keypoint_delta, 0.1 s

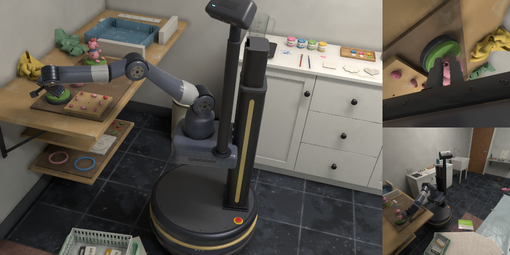R -566 1010 1664, -24 74 63, -85 -47 23, 14. Base. Camera 1095, 3 57 82, 100 -5 0

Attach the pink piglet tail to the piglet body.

R501500500495498502503503500 B500500500
